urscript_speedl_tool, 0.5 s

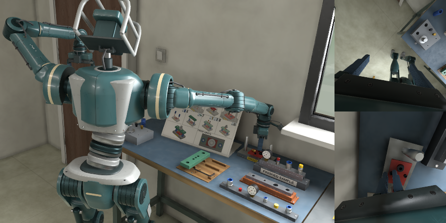R 513 742 1487, 0 100 0, -24 0 -97, 13. L -421 437 1606, 0 100 0, 98 0 -18, 110. Base. Camera 1597, 2 36 93, 100 -5 0

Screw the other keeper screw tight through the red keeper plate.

speedl(in_tool([-0.002, 0.003, 0.013, 0.01, 0.00, -1.36]), a=5) # right
rq_move(224) # right
speedl(in_tool([0.000, 0.000, 0.000, 0.00, 0.00, 0.00]), a=5) # left
rq_move(0) # left
set_base([0.000, 0.000, 0.000])
